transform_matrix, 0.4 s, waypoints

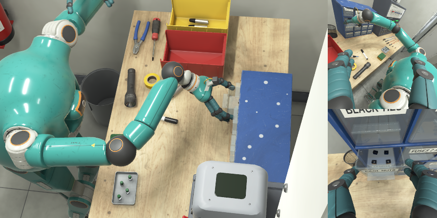R 692 32 1089, 77 0 -63, -1 -100 0, 102, tips 0 -61 146, 12 59 147, -12 59 147. L 203 253 1280, 48 -80 -38, -73 -60 34, 126, tips 0 75 145, 12 -74 147, -12 -74 147. Camera 735 -928 2654, -14 50 -86, 99 14 -8
right matrix: 0.634 -0.006 0.774 0.692 -0.004 -1.000 -0.004 0.032 0.774 -0.001 -0.634 1.089; gripper: 0.102; thumb: 0.000 -0.061 0.146; index: 0.012 0.059 0.147; middle: -0.012 0.059 0.147
left matrix: 0.494 -0.728 0.475 0.203 -0.112 -0.596 -0.795 0.253 0.862 0.339 -0.376 1.280; gripper: 0.126; thumb: 0.000 0.075 0.145; index: 0.012 -0.074 0.147; middle: -0.012 -0.074 0.147

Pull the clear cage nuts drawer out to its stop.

right matrix: 0.633 -0.003 0.774 0.696 -0.002 -1.000 -0.002 0.032 0.774 0.000 -0.633 1.087; gripper: 0.085; thumb: 0.000 -0.056 0.146; index: 0.012 0.048 0.147; middle: -0.012 0.048 0.147
